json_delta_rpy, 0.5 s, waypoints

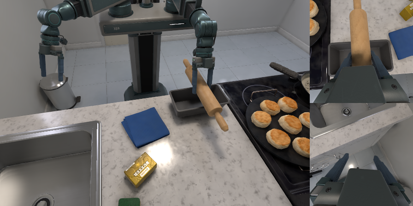R 456 -522 113, 43 -25 -87, -50 -87 1, 80. L 669 109 114, 50 -6 -86, 2 -100 8, 55. Camera 1111 -200 607, -63 15 -76, 21 98 2

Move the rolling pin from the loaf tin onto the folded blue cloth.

{"right": {"position": {"x": -0.1, "y": -0.1, "z": -0.6}, "rotation": {"roll": -0.1, "pitch": -0.1, "yaw": 0.0}}, "left": {"position": {"x": 7.2, "y": -29.6, "z": 0.9}, "rotation": {"roll": 0.1, "pitch": 0.1, "yaw": -0.4}, "grip": 0.57}}
